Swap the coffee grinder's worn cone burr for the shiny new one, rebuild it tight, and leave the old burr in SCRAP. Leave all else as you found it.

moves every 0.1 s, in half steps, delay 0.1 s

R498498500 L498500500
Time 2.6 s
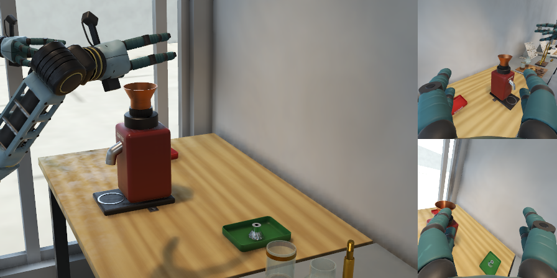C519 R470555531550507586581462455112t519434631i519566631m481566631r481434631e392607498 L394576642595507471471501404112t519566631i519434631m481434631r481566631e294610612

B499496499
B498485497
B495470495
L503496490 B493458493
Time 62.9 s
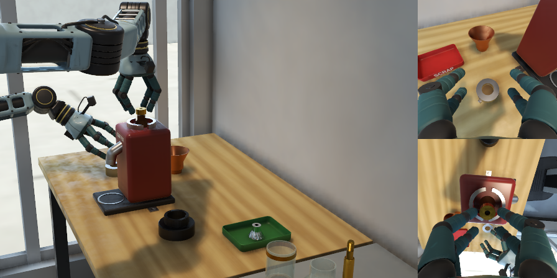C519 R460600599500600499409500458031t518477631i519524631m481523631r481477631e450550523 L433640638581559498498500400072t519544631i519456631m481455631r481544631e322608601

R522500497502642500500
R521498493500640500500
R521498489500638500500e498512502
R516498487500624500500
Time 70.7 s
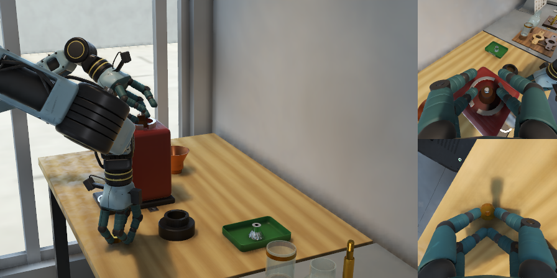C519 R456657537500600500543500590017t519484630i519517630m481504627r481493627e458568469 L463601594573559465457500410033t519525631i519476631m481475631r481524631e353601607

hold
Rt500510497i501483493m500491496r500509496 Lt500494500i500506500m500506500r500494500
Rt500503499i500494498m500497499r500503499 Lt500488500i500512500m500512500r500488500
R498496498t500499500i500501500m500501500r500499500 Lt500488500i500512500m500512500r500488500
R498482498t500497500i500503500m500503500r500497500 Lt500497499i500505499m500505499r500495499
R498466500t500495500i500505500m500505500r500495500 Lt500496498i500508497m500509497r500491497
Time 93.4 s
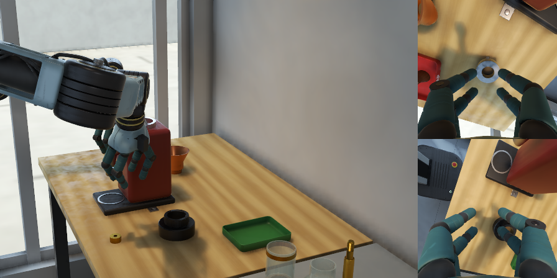C519 R459627547491597522566489574035t519474631i519525631m481526631r481475631e459556460 L437642638500600499436500423033t519525631i519476631m481476631r481524631e362588620

R481596452469454482500
R482584462473458484500
R486566476480468487500
R490550485487480492500
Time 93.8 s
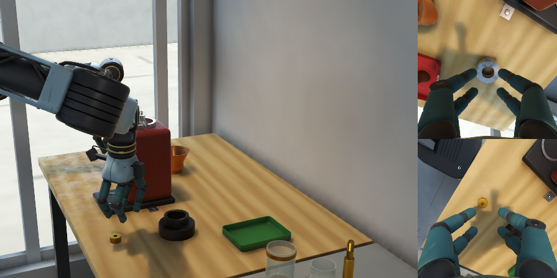C519 R456643538497600504543497590035t519474631i519525631m481526631r481475631e459560464 L437642638500600499436500423033t519525631i519476631m481476631r481524631e362588620

R495530493493490495500
hold
hold
hold
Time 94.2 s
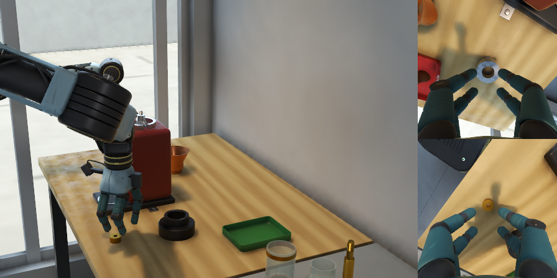C519 R456648537500600500537500593035t519474631i519525631m481526631r481475631e459563467 L437642638500600499436500423033t519525631i519476631m481476631r481524631e362588620

hold
hold
hold
R500500500
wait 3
R500512500
R500524500
R500534500
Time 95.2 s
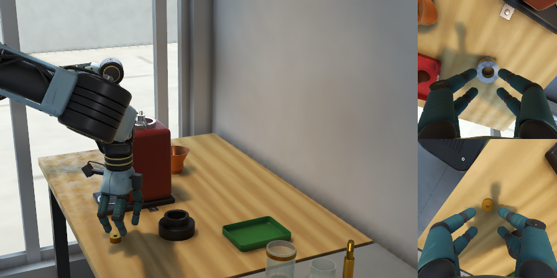C519 R456649537500600500537500593035t519474631i519525631m481526631r481475631e459563467 L437642638500600499436500423033t519525631i519476631m481476631r481524631e362588620

R498536502
R498534500
R498528500
R498518498
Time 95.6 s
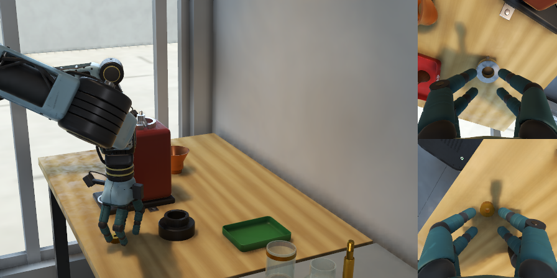C519 R456656537500600500537500593035t519474631i519525631m481526631r481475631e458566469 L437642638500600499436500423033t519525631i519476631m481476631r481524631e362588620

hold
hold
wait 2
Rt500511500i500489500m500488500r500512500
R498498500500498500500
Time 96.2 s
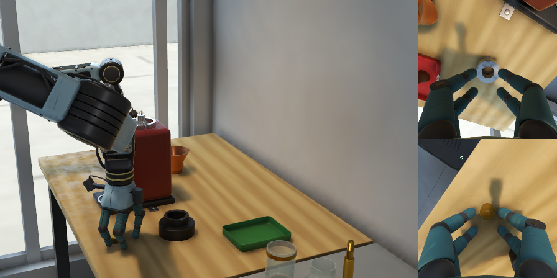C519 R456658537500600500537500593035t519474631i519525631m481526631r481475631e458567469 L437642638500600499436500423033t519525631i519476631m481476631r481524631e362588620

Rt500511500i500489500m500488500r500512500
Rt500501500i500497499m500496499r500503499
Rt500506497i500489495m500491496r500508496
Rt500511495i500480491m500485492r500515492
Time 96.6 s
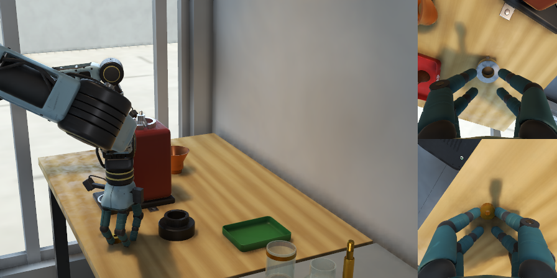C519 R456657537500600500537500593020t519483632i519518632m481514631r481486631e458567470 L437642638500600499436500423033t519525631i519476631m481476631r481524631e362588620

Rt500513494i500479490m500483491r500517491
Rt500515494i500477490m500486493r500515493
Rr500511495
hold
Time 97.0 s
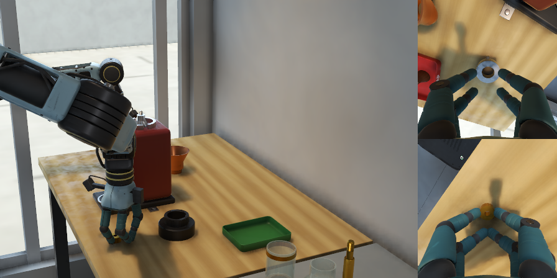C519 R456657537500600500537500593017t519483630i519517630m481506627r481494627e458567470 L437642638500600499436500423033t519525631i519476631m481476631r481524631e362588620

R500490500
R500480500500502500500
R500468500
R500460502
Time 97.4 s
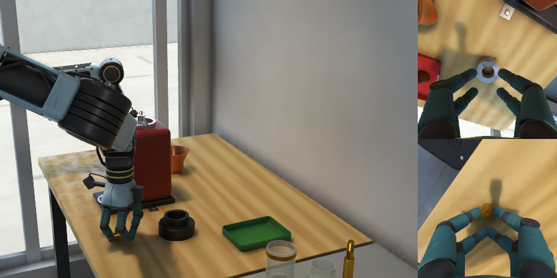C519 R456656537500600500537500593017t519483630i519517630m481506627r481494627e458566469 L437642638500600499436500423033t519525631i519476631m481476631r481524631e362588620

R503444510
R511428517
R517404532500502500500
R523386543
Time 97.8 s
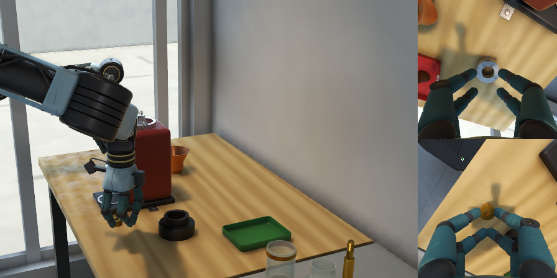C519 R457648539500600500537500593017t519483630i519517630m481506627r481494627e459563468 L437642638500600499436500423033t519525631i519476631m481476631r481524631e362588620

R527372557500504500500
R528368563
R525368573500504500500
R522372580
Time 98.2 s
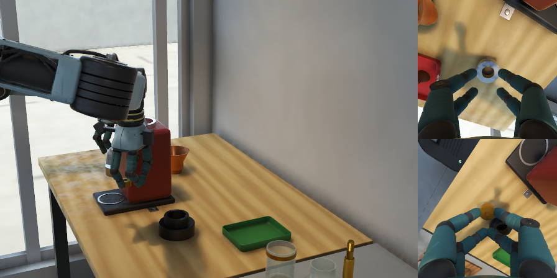C519 R462628547500600500539500592017t519483630i519517630m481506627r481494627e462557472 L437642638500600499436500423033t519525631i519476631m481476631r481524631e362588620

R520378590500504500500e511454589
R519384598e505454602
R515396611500504498500e497456612
R510410618500504498500e486460621
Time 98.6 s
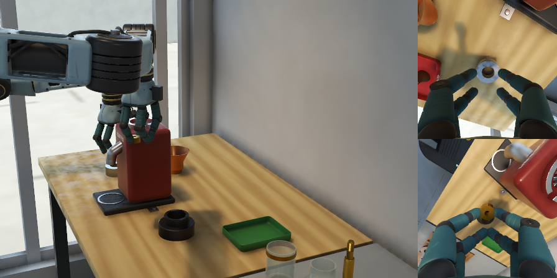C519 R466605564500600500541500591017t519483630i519517630m481506627r481494627e464549485 L437642638500600499436500423033t519525631i519476631m481476631r481524631e362588620

R504432621500504498500
R497454616500504500500
R493478600502504500500
R492496578502504498500
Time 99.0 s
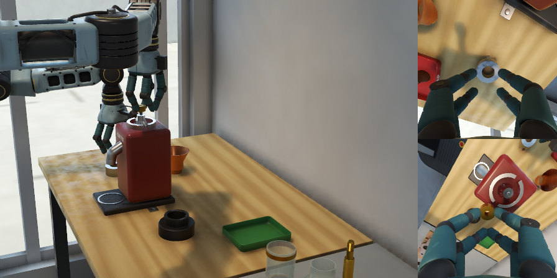C519 R467594584499600499543501590017t519483630i519517630m481506627r481494627e460543506 L437642638500600499436500423033t519525631i519476631m481476631r481524631e362588620

R494510552
R496518527
R500516510
hold
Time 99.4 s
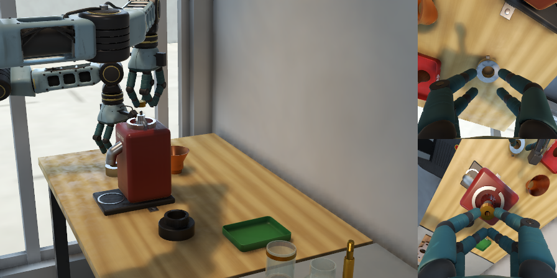C519 R465596593500600499544501590017t519483630i519517630m481506627r481494627e455543517 L437642638500600499436500423033t519525631i519476631m481476631r481524631e362588620

R500502498502500500500
hold
hold
hold
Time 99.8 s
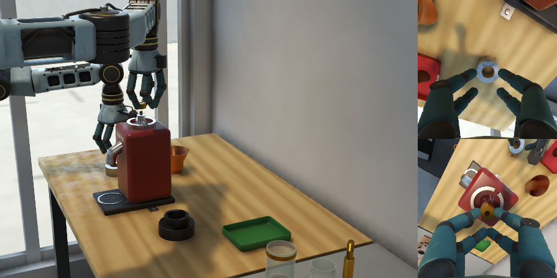C519 R466596593500600500544500590017t519483630i519517630m481506627r481494627e455543517 L437642638500600499436500423033t519525631i519476631m481476631r481524631e362588620

hold
R499500496
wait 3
R497502496
R497508496
R497512496
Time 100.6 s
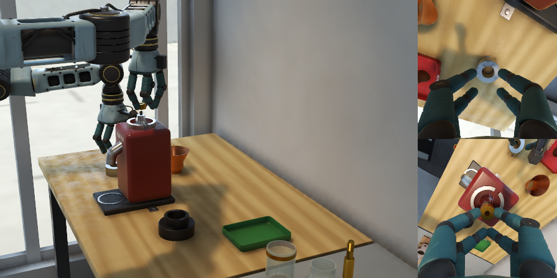C519 R466597593500600500544500590017t519483630i519517630m481506627r481494627e455544517 L437642638500600499436500423033t519525631i519476631m481476631r481524631e362588620

R498512498
R498512498
R498512498500504500500
R497508494500520500500
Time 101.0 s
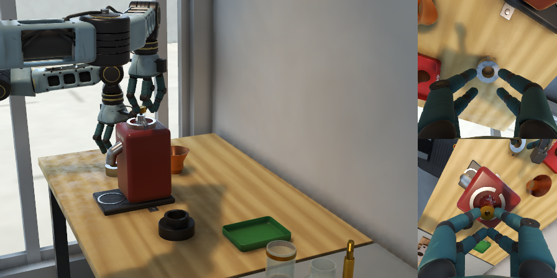C519 R466599593500600500544500590017t519483630i519517630m481506627r481494627e455545517 L437642638500600499436500423033t519525631i519476631m481476631r481524631e362588620

R495504493500540500500
R490500489500570500500
R488500486500596500500
R484500486500620500500
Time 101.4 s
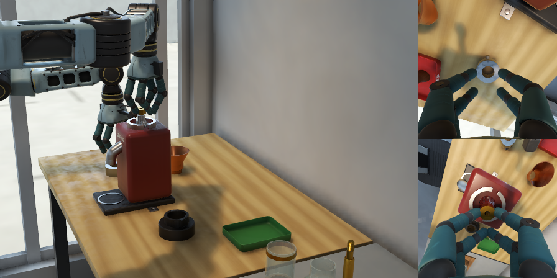C519 R465600592500600500567500575017t518483630i519517630m481506627r481494627e455545516 L437642638500600499436500423033t519525631i519476631m481476631r481524631e362588620

R480500489500634500500
R476500491500644500500
R475500496500646500500
R476500502500648500500
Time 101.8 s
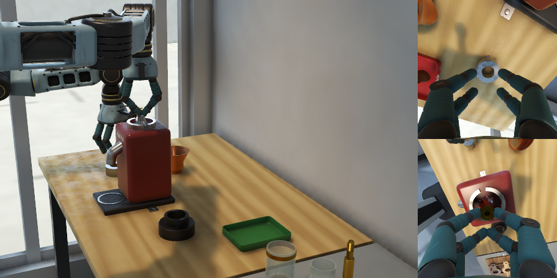C519 R462600590500600500600500508017t518483630i519517630m481506627r481494627e456546514 L437642638500600499436500423033t519525631i519476631m481476631r481524631e362588620

R477500506500648500500
R479500509500650500500
R482500515500650500500
R486500516500650500500
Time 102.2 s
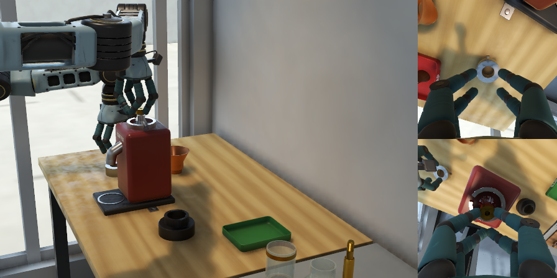C519 R458600592500600500571500430017t518483630i519517630m481506627r481494627e456546515 L437642638500600499436500423033t519525631i519476631m481476631r481524631e362588620

R491500520500648500500
R497500521500648500500
R501500520500648500500
R505500519500648500500
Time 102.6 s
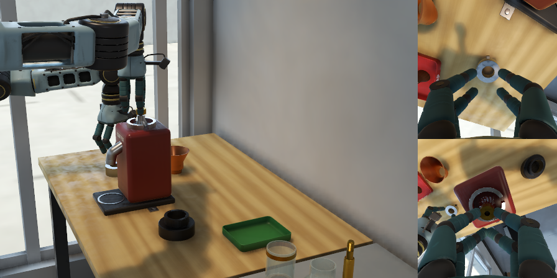C519 R457600595500600500493500400017t518483630i519517630m481506627r481494627e454547518 L437642638500600499436500423033t519525631i519476631m481476631r481524631e362588620

R511500517500648500500
R514500514500648500500
R518500509502650498500
R519500505500650498500
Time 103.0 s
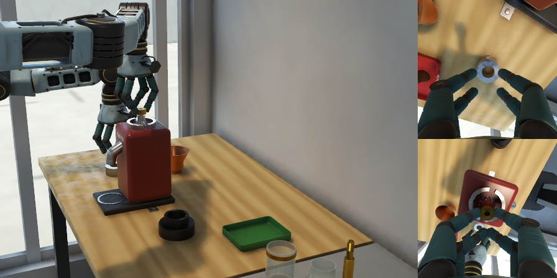C519 R459600599499600500420499440017t518483630i519517630m481506627r481494627e451547522 L437642638500600499436500423033t519525631i519476631m481476631r481524631e362588620

R520500501500648498500
R522500497500648500500
R521500491502648500500
R518500487502648500500
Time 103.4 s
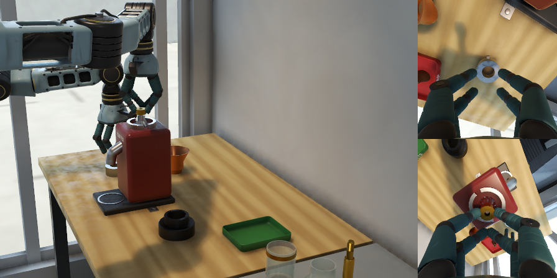C519 R462600600500600499401500511017t518483630i519517630m481506627r481494627e450547524 L437642638500600499436500423033t519525631i519476631m481476631r481524631e362588620

R516500483500646500500
R511500482500632500500
R507500483500610500500
R504500487500572500500
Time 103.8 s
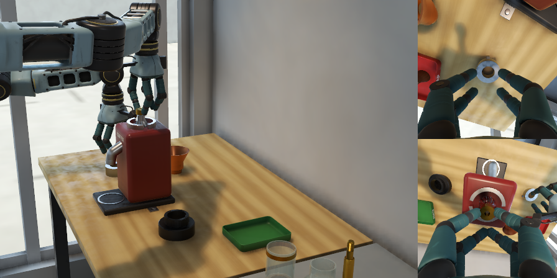C519 R465600598500600500441500581017t518483630i519517630m481506627r481494627e451548522 L437642638500600499436500423033t519525631i519476631m481476631r481524631e362588620

R501500492500538500500
hold
hold
hold
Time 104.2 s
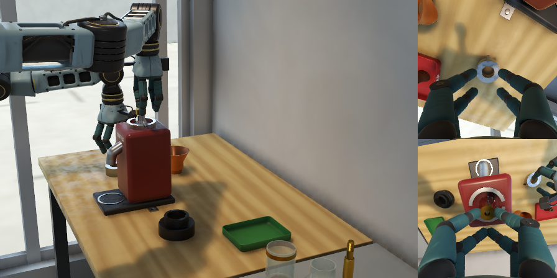C519 R466600596500600500470500595017t518483630i519517630m481506627r481494627e452548521 L437642638500600499436500423033t519525631i519476631m481476631r481524631e362588620

hold
Rt500507498i500488496m500494498r500506498
R498500498500496498500t500499500i500499500m500499500r500499500
R498500500500482498500t500498500i500502500m500502500r500498500
R496500503500462500500t500496500i500504500m500504500r500496500
R495500507500434500500t500495500i500506500m500510501r500491501
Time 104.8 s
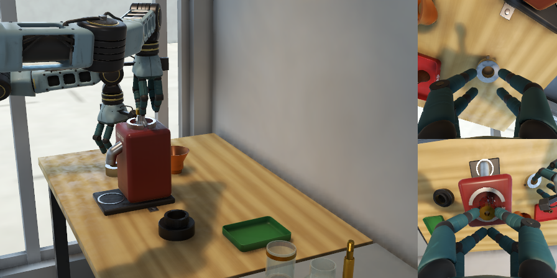C519 R466600597500600500465500594021t518481630i519519631m481507628r481492628e452548521 L437642638500600499436500423033t519525631i519476631m481476631r481524631e362588620

R491500509500410500500t500494501i500506500m500512503r500488503
R485500510500388500500t500498501i500503500m500512503r500489503
R481498511500374500500r500491502
R479498507502364500500t500501500m500505501
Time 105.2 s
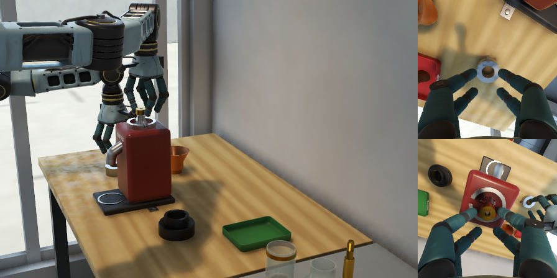C519 R465600598500600500429500570032t518476631i519524631m481517630r481483630e451547523 L437642638500600499436500423033t519525631i519476631m481476631r481524631e362588620

R477498506502360500500m500503501
R476498500500360500500r500498501
R477498495500360500500m500502500
R478498491500360500500m500501500
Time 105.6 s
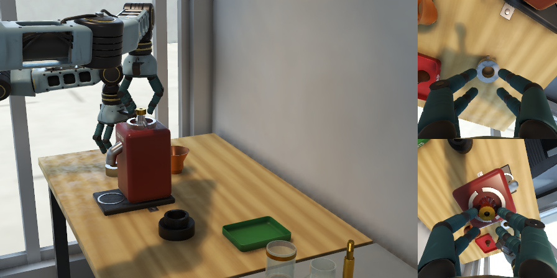C519 R461600600500600500401500488031t518477631i519524631m481522631r481477631e450547523 L437642638500600499436500423033t519525631i519476631m481476631r481524631e362588620

R480500487500360500500
R481500483500360500500
R485498480500362500500
R488498477500362500500
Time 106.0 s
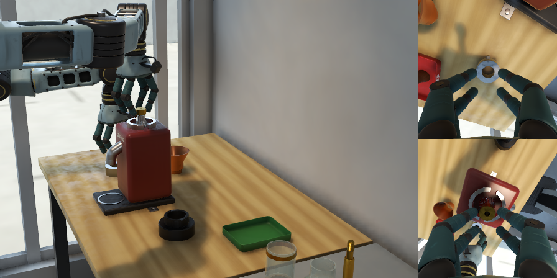C519 R458600598500600500432500426031t518477631i519524631m481523631r481477631e452547522 L437642638500600499436500423033t519525631i519476631m481476631r481524631e362588620

R494498475500362500500
R498500474500360500500
R502500475500360500500
R507500477500360500500
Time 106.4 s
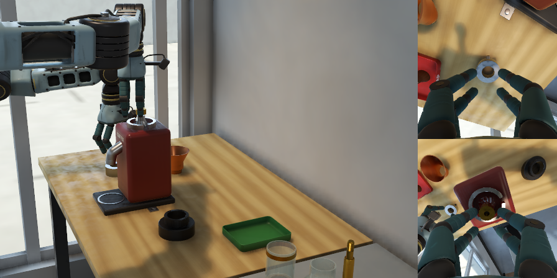C519 R457600595500600500506500400031t518477631i519524631m481523631r481477631e454546518 L437642638500600499436500423033t519525631i519476631m481476631r481524631e362588620

R509498478500360500500
R513498482498360500500
R516498485498360500500
R519498489500360500500
